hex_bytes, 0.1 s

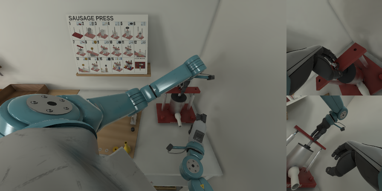R 253 470 325, 34 54 77, 37 -83 42, 40, tips 15 19 124, 21 74 125, 4 74 125. L 218 417 514, 0 100 -1, -1 -1 -100, 38, tips 16 -22 124, 24 -74 125, 6 -74 125. Base. Head 47 42. Camera 627, 0 67 74, 100 0 0

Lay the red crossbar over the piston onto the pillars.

80080080080080080094A8008008008008008008008008008017FE85D800800800C2C800800800800800800800800800800800800800800
